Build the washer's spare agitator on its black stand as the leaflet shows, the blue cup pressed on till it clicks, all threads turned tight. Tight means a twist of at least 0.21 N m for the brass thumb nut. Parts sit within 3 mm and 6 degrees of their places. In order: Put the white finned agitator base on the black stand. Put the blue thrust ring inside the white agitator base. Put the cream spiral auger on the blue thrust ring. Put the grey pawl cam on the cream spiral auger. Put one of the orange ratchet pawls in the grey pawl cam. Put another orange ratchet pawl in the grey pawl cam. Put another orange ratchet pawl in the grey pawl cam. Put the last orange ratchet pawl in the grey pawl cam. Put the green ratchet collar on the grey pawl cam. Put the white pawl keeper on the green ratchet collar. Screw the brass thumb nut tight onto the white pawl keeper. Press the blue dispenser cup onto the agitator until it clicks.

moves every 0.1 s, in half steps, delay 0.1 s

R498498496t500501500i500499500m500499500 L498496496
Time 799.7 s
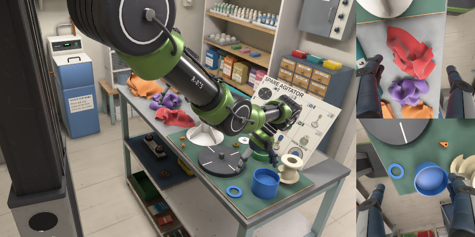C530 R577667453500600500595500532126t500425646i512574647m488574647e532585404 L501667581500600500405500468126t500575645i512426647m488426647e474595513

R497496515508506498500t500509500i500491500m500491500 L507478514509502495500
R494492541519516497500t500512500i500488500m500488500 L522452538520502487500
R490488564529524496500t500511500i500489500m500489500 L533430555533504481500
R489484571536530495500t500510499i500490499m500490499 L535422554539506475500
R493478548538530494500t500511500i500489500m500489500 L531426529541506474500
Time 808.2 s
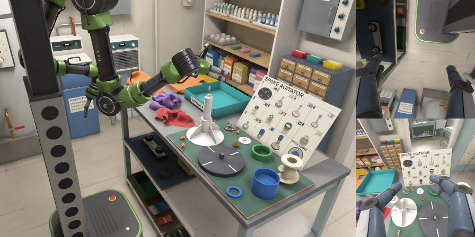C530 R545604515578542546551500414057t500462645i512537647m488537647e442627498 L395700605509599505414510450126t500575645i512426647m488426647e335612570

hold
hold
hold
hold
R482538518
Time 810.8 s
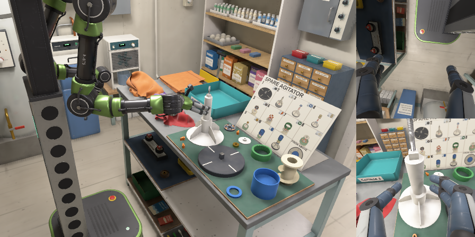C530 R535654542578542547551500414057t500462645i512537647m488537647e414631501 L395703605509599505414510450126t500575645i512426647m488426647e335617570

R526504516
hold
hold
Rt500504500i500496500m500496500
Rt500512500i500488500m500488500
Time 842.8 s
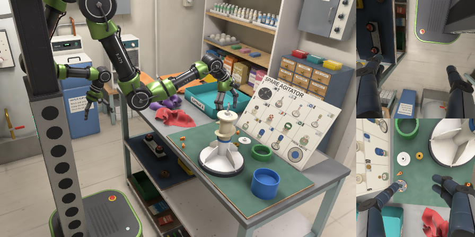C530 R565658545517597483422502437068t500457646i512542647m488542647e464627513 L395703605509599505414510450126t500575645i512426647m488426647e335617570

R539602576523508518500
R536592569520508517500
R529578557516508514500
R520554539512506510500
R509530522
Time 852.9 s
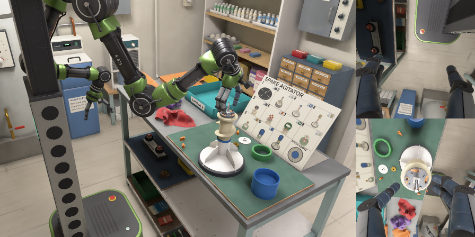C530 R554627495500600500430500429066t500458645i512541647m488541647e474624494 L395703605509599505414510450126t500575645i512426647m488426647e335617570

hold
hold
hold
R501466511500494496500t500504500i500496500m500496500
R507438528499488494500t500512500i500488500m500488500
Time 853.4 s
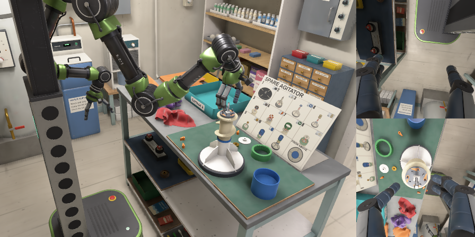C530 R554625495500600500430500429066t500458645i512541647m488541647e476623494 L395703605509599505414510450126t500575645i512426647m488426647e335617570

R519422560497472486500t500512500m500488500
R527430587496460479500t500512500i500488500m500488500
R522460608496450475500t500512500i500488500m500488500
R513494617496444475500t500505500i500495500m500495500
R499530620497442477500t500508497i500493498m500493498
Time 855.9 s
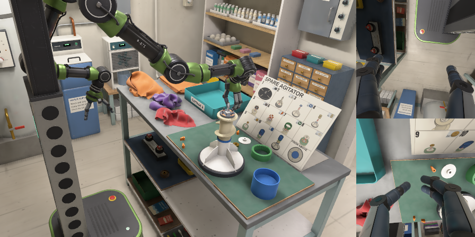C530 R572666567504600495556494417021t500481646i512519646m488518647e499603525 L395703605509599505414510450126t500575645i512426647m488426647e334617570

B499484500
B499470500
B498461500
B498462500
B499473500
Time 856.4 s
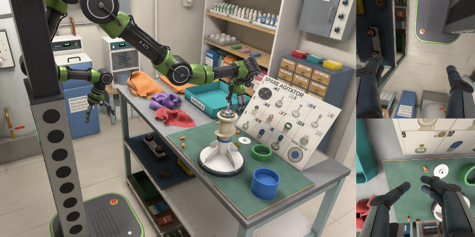C530 R578666555504600495556493417021t500481646i512519646m488518647e506603511 L401703594509599505414510450126t500575645i512426647m488426647e341617557

B500488500
hold
hold
hold
hold
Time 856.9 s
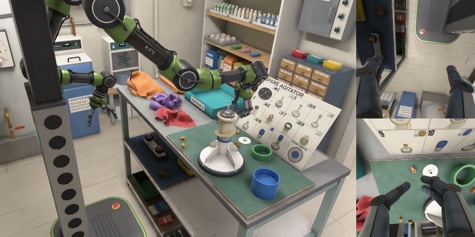C530 R581666552504600495556493417021t500481646i512519646m488518647e508603509 L403703589509599505414510450126t500575645i512426647m488426647e344617553

hold
hold
hold
hold
hold
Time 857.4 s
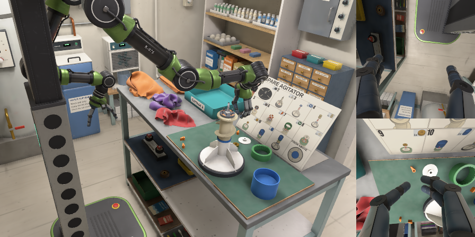C530 R581666550504600495556494417021t500481646i512519646m488518647e508603509 L404703589509599505414510450126t500575645i512426647m488426647e343617554

R496498502 L496502502
R497510499e500510500 L497510499e500512500
R498526496e502526499 L499526498e500528500
R498546496e503542501 L499546498e503544501
R499560498e503548501 L500562500e504554503
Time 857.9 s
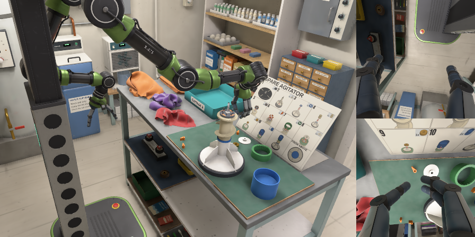C530 R581668551504600495556494417021t500481646i512519646m488518647e508606509 L403706589509599505414510450126t500575645i512426647m488426647e343621554

R498564501e503552501 L498564501e504558503
R498558501e503554501 L498560501e501558502
R497554499e500556500 L497556499e500558500
R497544499e500556500 L499546498e497556499
Re500542500 Le497540499
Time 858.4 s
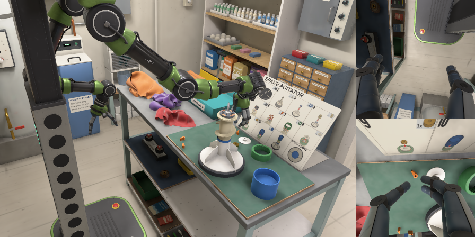C530 R581681551504600495556494417021t500481646i512519646m488518647e508617509 L403718589509599505414510450126t500575645i512426647m488426647e343632554

hold
hold
L497502499
R497500499
hold
hold
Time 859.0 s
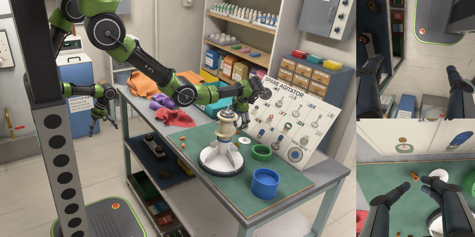C530 R581683551504600495556494417021t500481646i512519646m488518647e508620509 L403720589509599505414510450126t500575645i512426647m488426647e343635554

R497520499
R497538499
R497548499
R497542499
R497528499
R500514500499500498500
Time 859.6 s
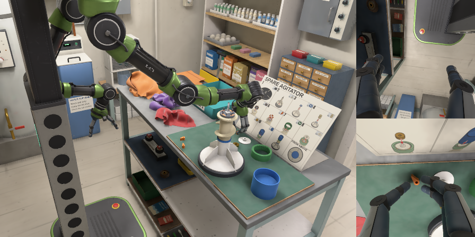C530 R581691551503600495556494417021t500481646i512519646m488518647e509619509 L403720589509599505414510450126t500575645i512426647m488426647e343635554

hold
Rt500504500i500496500m500495500
Rt500505500i500495500m500494500
hold
Rt500505500i500495500m500494500 L500500500
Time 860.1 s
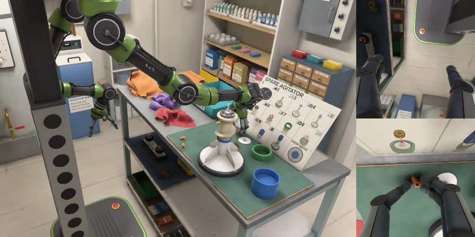C530 R581691551504600495556493417017t500482646i512516647m488516647e509619510 L403720589509599505414510450126t500575645i512426647m488426647e343635554

Rt500505500i500495500m500494500
R498500496t500505500i500495500m500494500
Rt500506500i500495500m500494500
Rt500506500i500495500m500495500
Rt500501499i500499499m500498499
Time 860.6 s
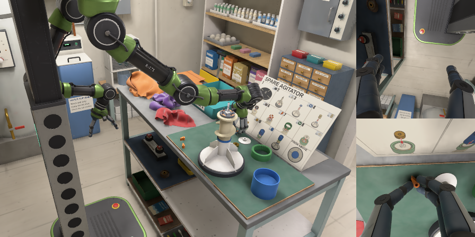C530 R581691551504600495556493417004t500488646i512510647m488507647e509619510 L403720589509599505414510450126t500575645i512426647m488426647e343635554

Rt500504498i500497499m500497498
Rt500505497i500497498m500497498
Ri500496499
Rm500497499
hold
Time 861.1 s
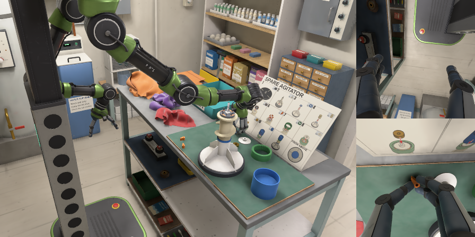C530 R581692551504600494556493417001t500489645i512509647m488505646e509619509 L403720589509599505414510450126t500575645i512426647m488426647e343635554

hold
hold
hold
R499500498
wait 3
R499474498
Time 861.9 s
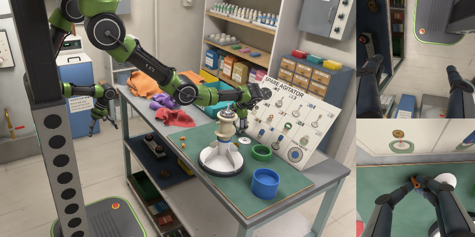C530 R581692551504600494556493417000t500490645i512509647m488505646e509619509 L403720589509599505414510450126t500575645i512426647m488426647e343635554

R499448498
R497426499
R496426497
R495446498
R497470499
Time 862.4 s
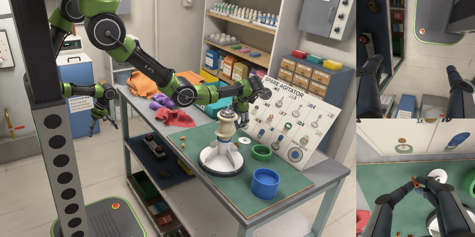C530 R581681551504600494556493417000t500490645i512509647m488505646e508621509 L403720589509599505414510450126t500575645i512426647m488426647e343635554

hold
hold
hold
hold
R497492499 L497496499
R497480499e503482501 L497482499e500484500
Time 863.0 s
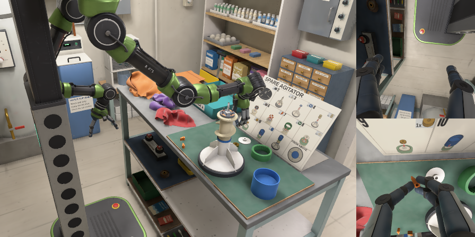C530 R581679551504600494556493417000t500490645i512509647m488505646e508621509 L403720589509599505414510450126t500575645i512426647m488426647e343635554

R497462499i500495498e503464501 L497464499e500466500
R497444499e503448501 L498446501e500450500
R497432499e503442501 L498434501e500444500
R497434499e503440501 L497434499e500442500
R497438499e503440501 L499438498e500442500
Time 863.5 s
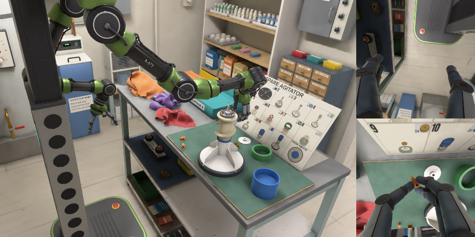C530 R581670551504600494556493417000t500490645i512509647m488505646e508612509 L403712589509599505414510450126t500575645i512426647m488426647e343626554

R497446499e503440501 L499448498e502444504
R497460499e503446501 L500462500e504452503
hold
hold
hold
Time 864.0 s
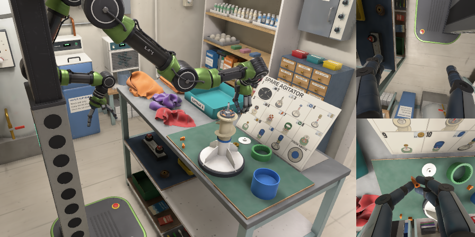C530 R581662551504600494556493417000t500490645i512509647m488505646e508603509 L403703589509599505414510450126t500575645i512426647m488426647e343618554

hold
L497498499 B500499500
B499495500
B496488500
B493478500
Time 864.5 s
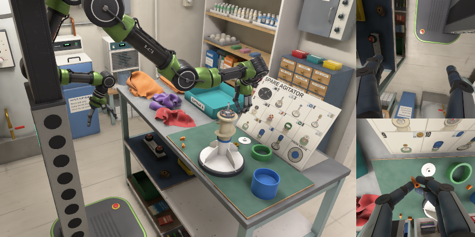C530 R581661549504600494556493417000t500490645i512509647m488505646e508603506 L404703587509599505414510450126t500575645i512426647m488426647e344617552

B490468500
B488459500
B486452500
B484447500
B482442500
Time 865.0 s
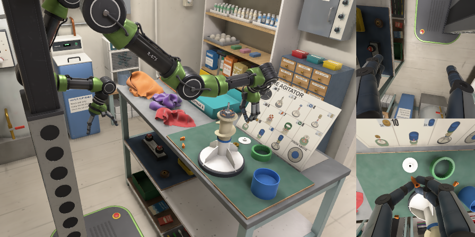C530 R587661525504600494556493417000t500490645i512509647m488505646e514603483 L409703564509599505414510450126t500575645i512426647m488426647e349617529

R498498501 B482439500
B481437500
B481437500
B481437500
B482440500
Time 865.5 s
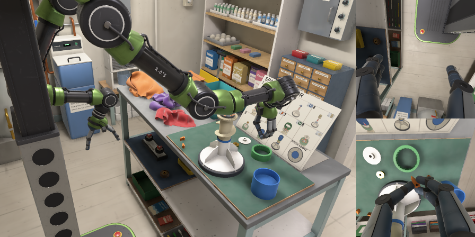C530 R595661494504600494556493417000t500490645i512509647m488505646e520603456 L417703532509599505414510450126t500575645i512426647m488426647e356617501

B484445500
B486451499
B487458499
B489466500
B492475501
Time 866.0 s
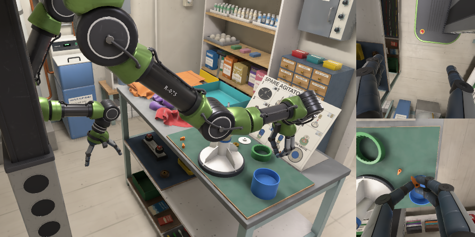C530 R602662466504600495555493417000t500490645i512509647m488505646e527603427 L424703505509599505414510450126t500575645i512426647m488426647e363617472

B496484500
hold
hold
hold
hold
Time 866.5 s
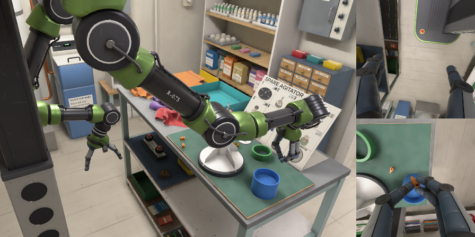C530 R603662461504600494555493417000t500490645i512509647m488505646e529603419 L425703499509599505414510450126t500575645i512426647m488426647e365617464

hold
hold
hold
hold
hold
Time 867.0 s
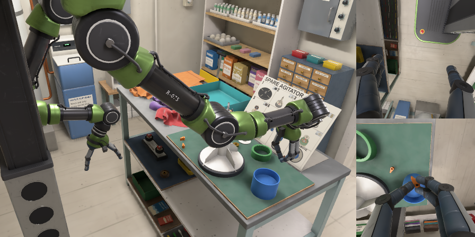C530 R603661460504600494555493417000t500490645i512509647m488505646e529603419 L425703499509599505414510450126t500575645i512426647m488426647e365617465

hold
hold
hold
hold
R476484510502474479500
R454470524506448459500
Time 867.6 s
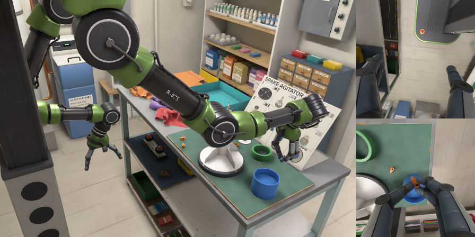C530 R603661461505600494556493417000t500490645i512509647m488505646e528604419 L425703499509599505414510450126t500575645i512426647m488426647e365617465

R433460532508426442500
R423454535507418436500
R427456533505420439500
R439462529502428447500
R449468524500438457500
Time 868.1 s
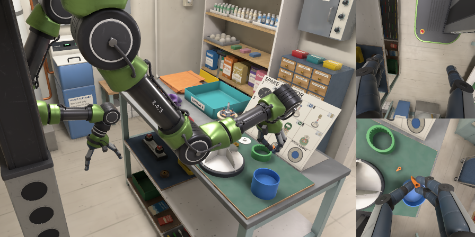C530 R591653467541590511582468452000t500490645i512509647m488505646e506621416 L425703499509599505414510450126t500575645i512426647m488426647e365617465

R459474521500448464500
R464478517498454470500
R465478516499456471500
R466478513498458474500
R470480511498458474500
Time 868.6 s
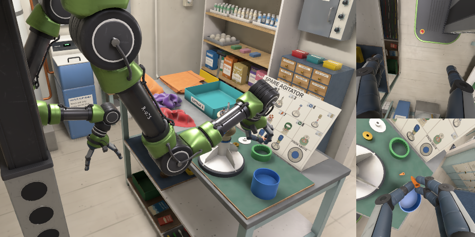C530 R585649472554579527584450480000t500490645i512509647m488505646e498625413 L425703499509599505414510450126t500575645i512426647m488426647e365617465

R474480511496458475500
R478484509496456475500
R481482507496456475500
R482484505495456473500
R484484504493458474500
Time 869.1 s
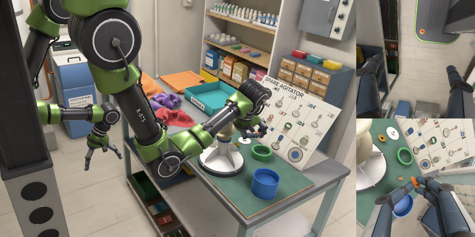C530 R580645474557570542576435505000t500490645i512509647m488505646e492627411 L425703499509599505414510450126t500575645i512426647m488426647e365617465

R486484503493458474500
R485484501493456477500
R485484501493456477500
R486484503492456475500
R486484503490456476500
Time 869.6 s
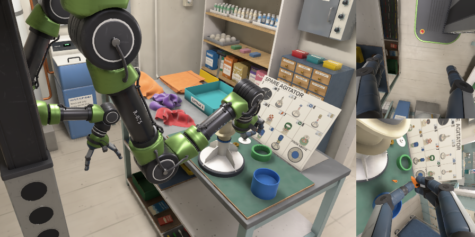C530 R577642475554563557558424529000t500490645i512509647m488505646e489628409 L425703499509599505414510450126t500575645i512426647m488426647e365617465

R486484503490456476500
R486484503488456477500
R487482505488452477500
R485480506485448476500
R483476506481440472500
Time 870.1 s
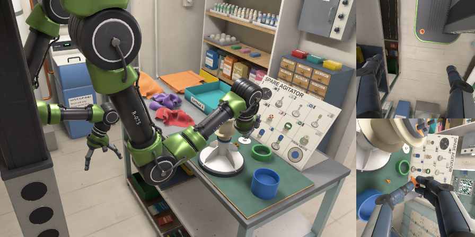C530 R574639476544559568532419549000t500490645i512509647m488505646e488629408 L425703499509599505414510450126t500575645i512426647m488426647e365617465

R481474507477432469500
R478468509471422465500
R474464511466412464500
R472462515460406462500
R470460516456402462500
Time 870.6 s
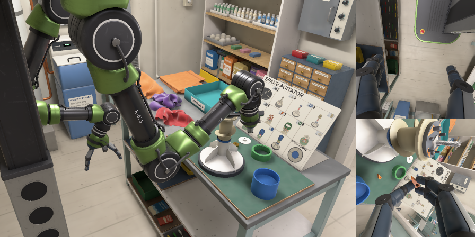C530 R569633479518565574480429568000t500490645i512509647m488505646e493627412 L425703499509599505414510450126t500575645i512426647m488426647e365617465

R464460518449400463500
R457462522446400465500
R445468528442402469500
R434474534440404470500
R428480539436406472500
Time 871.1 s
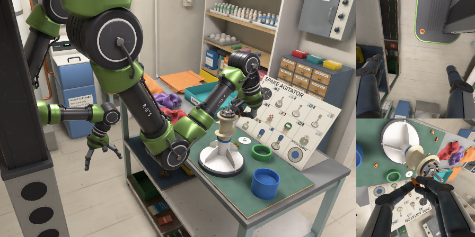C530 R561626483493587549422464552000t500490645i512509647m488505646e498622423 L425703499509599505414510450126t500575645i512426647m488426647e365617465

R424484541435408475500
R437496539440420479500
R457510535452438484500
R479514524468460490500
R491510514
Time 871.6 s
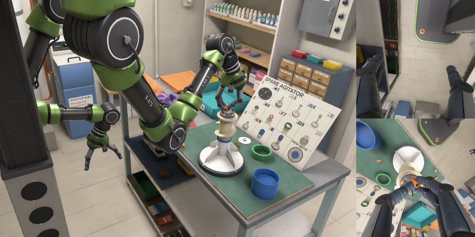C530 R549626490492600505401491509000t500490645i512509647m488505646e494619434 L425703500509599505414510450126t500575645i512426647m488426647e365617465

hold
hold
hold
hold
R499500498
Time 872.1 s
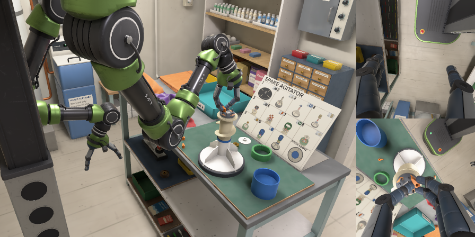C530 R548626491493600500400493504000t500490645i512509647m488505646e493619434 L425703499509599505414510450126t500575645i512426647m488426647e365617465

R502502499
R504504500500502500500
R504506500
R502508499
R499510498t500502500i500496498m500499500
hold
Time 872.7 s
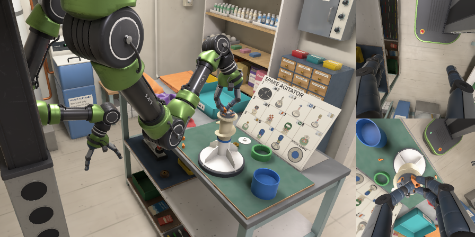C530 R549628491493600500400493505000t500490645i512509647m488505646e494619434 L425703500509599505414510450126t500575645i512426647m488426647e365617465

hold
Rt500503499i500497499
hold
hold
R499504498t500508497i500493497m500495498
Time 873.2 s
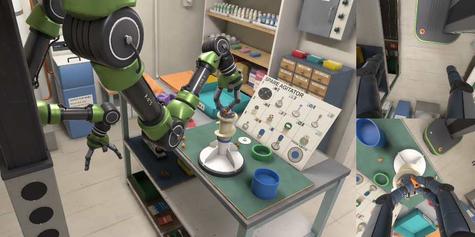C530 R549629491493600500400493505001t500489646i512509647m488505646e493619434 L425703500509599505414510450126t500575645i512426647m488426647e365617465

R497508499t500509496m500494497
Rt500503499i500498499m500498499
Rt500498500i500501500m500502500
Rt500496501i500502500m500505501
Rt500495501i500503500m500506501
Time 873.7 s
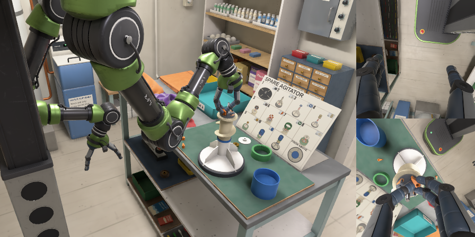C530 R549630492493600500400493505000t500490645i512510647m488504646e493620434 L425703500509599505414510450126t500575645i512426647m488426647e365617465

R499500498t500494501i500504500m500506501
Rt500493501i500505500m500509501
Rt500494500i500503500m500507500
Rt500494500i500501500m500504500
hold
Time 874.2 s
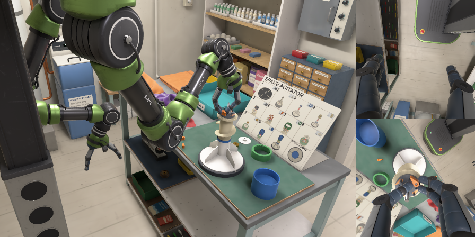C530 R549630492493600500400493505011t500486645i512515647m488513647e493620434 L425703500509599505414510450126t500575645i512426647m488426647e365617465

Rt500496501
R499498498
R499494498
R496488497
R496482497
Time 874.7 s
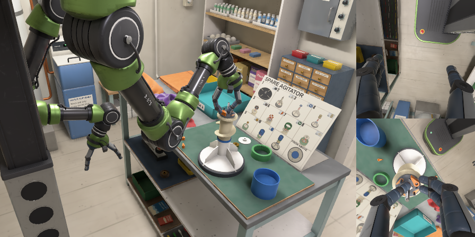C530 R549629492493600500400493505017t500481646i512515647m488514647e493620434 L425703500509599505414510450126t500575645i512426647m488426647e365617465

R494474496t500501500
R496470493t500497500i500504500m500504500
R520470478498500501500
R549476459496500505500t500498500m500504500
R580496441495500507500t500501500
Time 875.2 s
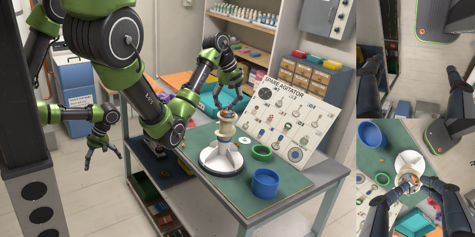C530 R550624490493600500400493505022t500478646i512518647m488517647e494619435 L425703500509599505414510450126t500575645i512426647m488426647e365617465

R599520431494500510500
R599552435494500510500t500502500
R592578451493500508500
R579602470
R570618487497500504500
